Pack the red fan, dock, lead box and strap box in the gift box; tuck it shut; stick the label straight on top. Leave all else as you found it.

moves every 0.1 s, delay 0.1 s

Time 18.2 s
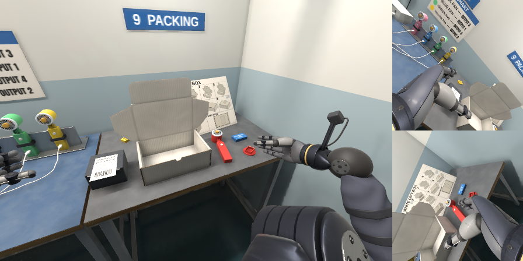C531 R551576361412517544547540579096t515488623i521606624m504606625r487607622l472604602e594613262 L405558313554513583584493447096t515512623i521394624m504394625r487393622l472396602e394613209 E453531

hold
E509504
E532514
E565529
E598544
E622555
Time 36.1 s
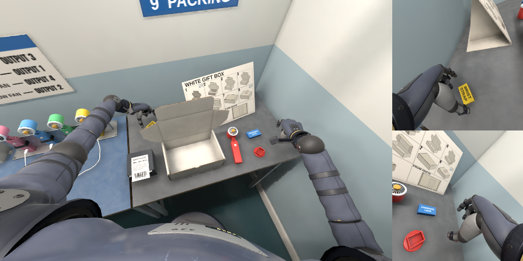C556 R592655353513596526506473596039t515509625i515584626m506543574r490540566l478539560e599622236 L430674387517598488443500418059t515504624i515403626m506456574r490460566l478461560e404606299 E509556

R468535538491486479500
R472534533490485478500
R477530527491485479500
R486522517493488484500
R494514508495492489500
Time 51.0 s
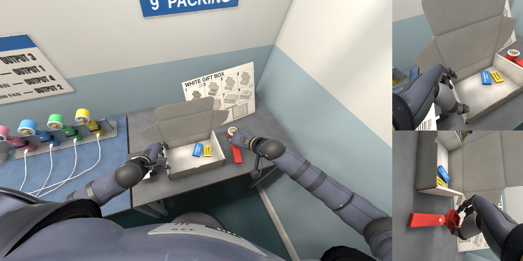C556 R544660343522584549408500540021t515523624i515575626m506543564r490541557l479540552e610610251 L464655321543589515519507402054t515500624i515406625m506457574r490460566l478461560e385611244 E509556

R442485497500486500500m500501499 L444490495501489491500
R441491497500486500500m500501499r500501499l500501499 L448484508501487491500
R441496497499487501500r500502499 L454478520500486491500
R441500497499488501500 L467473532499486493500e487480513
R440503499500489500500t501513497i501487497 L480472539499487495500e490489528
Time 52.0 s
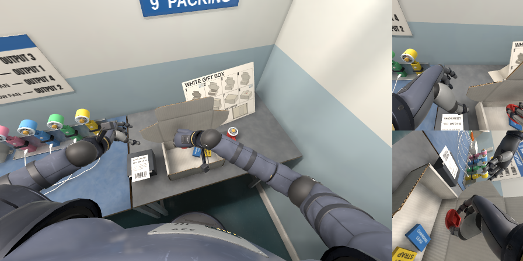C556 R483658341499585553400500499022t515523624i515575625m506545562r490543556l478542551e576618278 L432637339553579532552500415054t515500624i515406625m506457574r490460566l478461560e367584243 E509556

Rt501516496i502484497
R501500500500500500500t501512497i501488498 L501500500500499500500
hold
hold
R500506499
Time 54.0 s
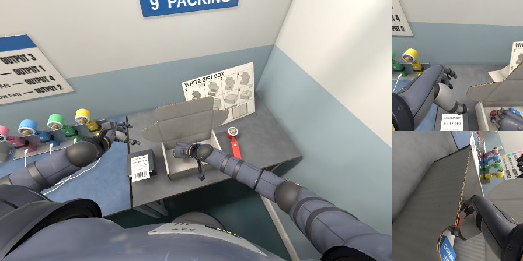C556 R480685342498585553400500497022t515523624i515575626m506545562r490543556l478542551e567622275 L432637339552579532553500415054t515500624i515406625m506457574r490460566l478461560e367585243 E509556

R500501500t500498500i500499500m500498507r500499504l501498506
Rt500493500i500503500m500499507r500498508l501498505
R500499500t500492500i500505500m500499508
R501493500m500500506r500499505l500500502
R501485500i500502500
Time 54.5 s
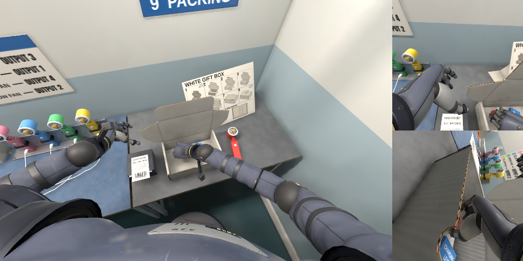C556 R480684342498585553400500497029t515516624i515578626m506543572r490540564l479539556e567622275 L432637339552579532553500415054t515500624i515406625m506457574r490460566l478461560e367585243 E509556

R501475500500501500500t500499500r500500502l500500502
R501468499500503502500
R505468496499509508500l500500502
R511472492498517514500
R519474488498522518500
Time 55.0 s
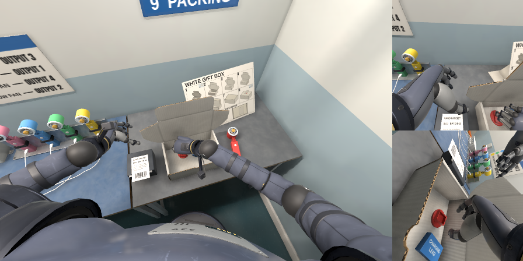C556 R482670341497585552401492507031t515515624i515579626m506543574r490540566l478539559e572622272 L432637339553579532553500415054t515500624i515406625m506457574r490460566l478461560e367585243 E509556

R527476484498525519500e506522438
R532479483497526519500l501500500e500520432
R535482484496526518500
R536485487496527517500
R536487490496527517500
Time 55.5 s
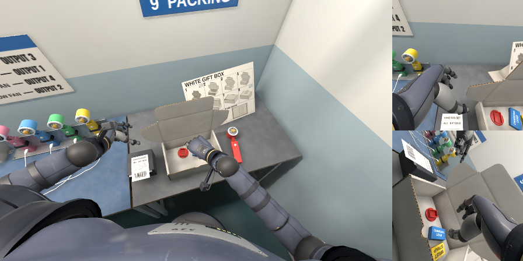C556 R498657333490586550423462552031t515515624i515579626m506543574r490540566l479539559e574632241 L432637339553579532553500415054t515500624i515406625m506457574r490460566l478461560e367585243 E509556

R536490494495527516500e477502451
R535493498494527516500e480500465
R533496502494527516500e483499476
R531498506494528516500e483500484
R529501509494528516500e481500491
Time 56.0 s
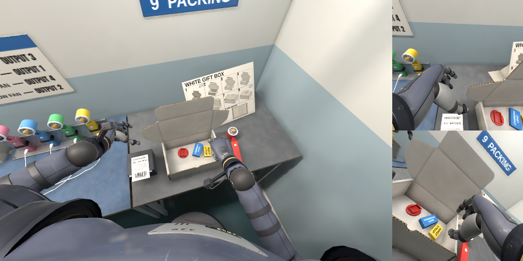C556 R516653331487588546473452584031t515515624i515579626m506543574r490540566l479539559e565633219 L432637339552579532553500415054t515500624i515406625m506457574r490460566l478461560e367585243 E509556

R528503511494527516500e482501498
R527505512494527516500e484502504
R526506514494527516500e487503510
R525507516494527517500e490503515
R524509516494527517500e493503518
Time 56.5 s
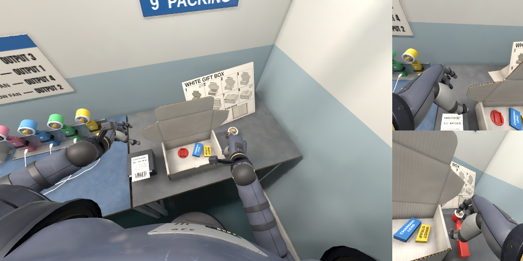C556 R532655338482588543532463587031t515515624i515579626m506543574r490540566l479539559e558634219 L432637339552579532553500415054t515500624i515406625m506457574r490460566l478461560e367585243 E509556

R524510515495527516500e497502520
R523511514496527516500e501502522
R521512513496527517500e504501524
R520513512496527517500e505500524
R518514510496526516500e506499524
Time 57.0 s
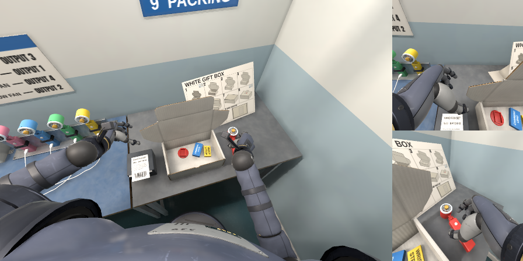C556 R544661346477585546579489560031t515515624i515579626m506543574r490540566l479539559e557635230 L432637339552579532553500415054t515500624i515406625m506457574r490460566l478461560e367585243 E509556

R515516508496526516500e507499524
R512517507497527517500e507498524
R509517506497526516500e507497523
R505513504497519512500e506497518
R502508502498513508500e505498512
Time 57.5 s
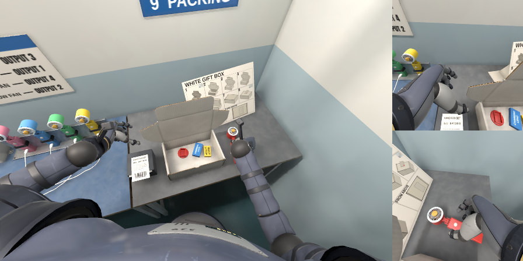C556 R550670350476581553597519515031t515515624i515579626m506543574r490540566l479539559e561634243 L432637339552579532553500415054t515500624i515406625m506457574r490460566l478461560e367585243 E509556

R501504500e503499506
R500501500500502501500e501499502
hold
hold
R499504501t500498500i500502500e503500502
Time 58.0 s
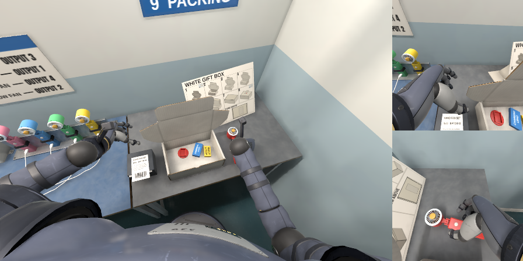C556 R551671351476580554597524507031t515515624i515579626m506543574r490540566l479539559e562634246 L432637339552579532553500415054t515500624i515406625m506457574r490460566l478461560e367585243 E509556

R497508502500499500500e506499504
R497514504t500498500e509498507
R496519505e510497510
R497519505e511496511
R498517504e510496510
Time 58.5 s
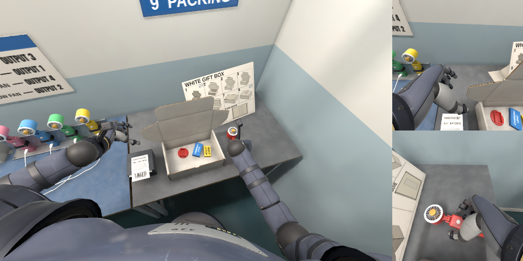C556 R549678352476580554597524507034t515513624i515581626m506543574r490540566l479539559e565633249 L432637339552579532553500415054t515500624i515406625m506457574r490460566l478461560e367585243 E509556

R499512502e508497508
R500506501e506497505
Re504498503
R500501500
hold
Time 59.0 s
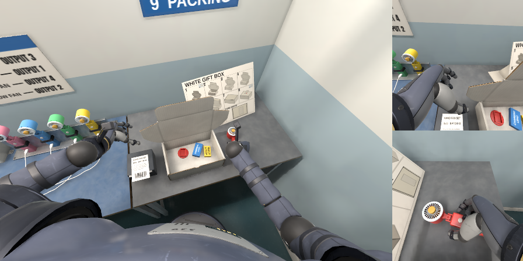C556 R549683354476580554597524507034t515513624i515581626m506543574r490540566l479539559e569631253 L432637339552579532553500415054t515500624i515406625m506457574r490460566l478461560e367585243 E509556

hold
Rt500505500i500495500
R500501500
Rt500505500i500495500
Rt500504500i500495500
Rt500504500i500495500
Rt500504500i500495500
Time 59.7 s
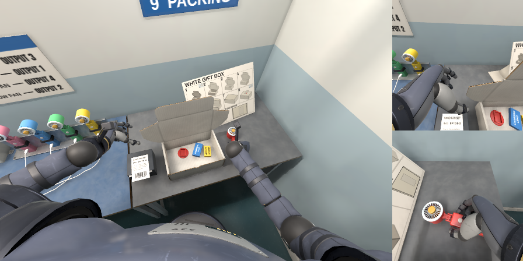C556 R549683354476581554597524507026t515518624i515575626m506543574r490540566l479539559e569631253 L432637339552579532553500415054t515500624i515406625m506457574r490460566l478461560e367585243 E509556

Rt500504500i500499500
R499501500t500504500
Rt500504500
Rt500504499i500493499
R500495499t501513497i502483496m500500497r500500497l500500498
R502488497500499500500t502522493i503474492
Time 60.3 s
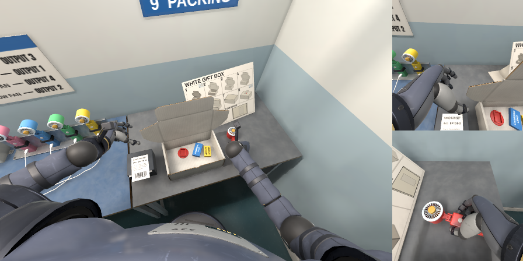C556 R549683354476581554597524507020t515523625i515573626m506543574r490540566l479539559e569631253 L432637339552579532553500415054t515500624i515406625m506457574r490460566l478461560e367585243 E509556

R506475495500493500500t502521494i503477493m500500497r500500497l501500497
R511465490500486501500t501513497i501486497m500500497r500500497
R515462486499478501500t501515497i502484496m500500497r500500497l501501498e547489484
R515464484499472500500t501517496i502481495m500500497r500500497l500500498e556481486
R507467484499469500500t501520495i503478494m500500497r500500497l500500498
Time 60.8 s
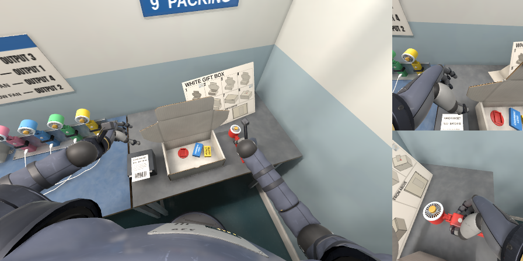C556 R553669349465581547593525526018t515524624i515570625m506543569r490540562l479540556e582629247 L432637339553579532553500415054t515500624i515406625m506457574r490460566l478461560e367585243 E509556

R496470485499468500500t502523493i504476492m500500497l500500498
R482472488499468500500t502524492i504475492m500500497r500501497l500501498
R471474491499468500500m500500497l500501498
R461478493499468500500m500501498
R454482494500469500500m500501498r499501499l500501499e504491525
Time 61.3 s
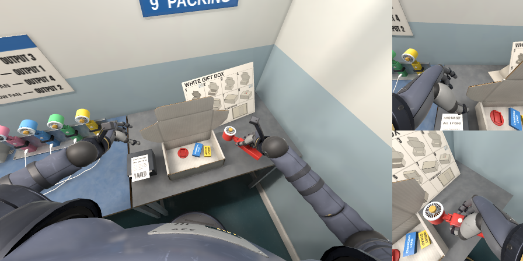C556 R546653340446582518563525574017t515524624i514570625m507543565r490541558l479541552e602618247 L432637339552579532553500415054t515500624i515406625m506457574r490460566l478461560e367585243 E509556

R446488494500470501500e494496528
R441494494500471502500e485500529
R439501492501475502500t501523493m500501500r500501499e478505526
R440507490501478502500e474508522
R441512488501482502500e470510518
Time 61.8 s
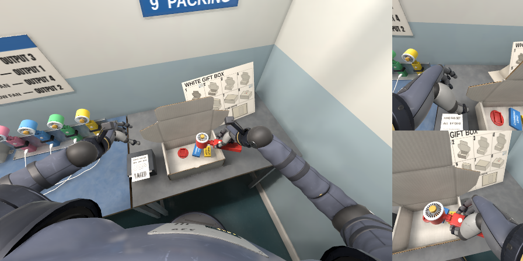C556 R517648335444582487515525596018t515525624i514570625m507545563r490542557l478542551e597617261 L432637339552579532553500415054t515500624i515406625m506457574r490460566l478461560e367585243 E509556

R445514488501485502500
R458512490501490501500
R473508493501494501500
R487504496
hold
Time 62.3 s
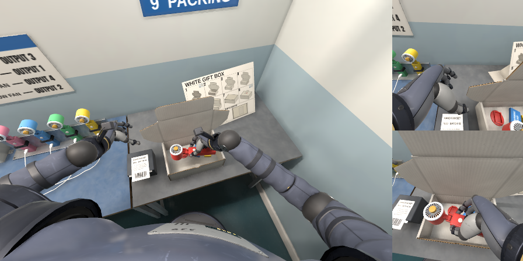C556 R492655329447581474489524596018t515524624i514570625m507545563r490542556l478542551e583621267 L432637339552579532553500415054t515500624i515406625m506457574r490460566l478461560e367585243 E509556

hold
hold
R501506500
R500515500
R500526500
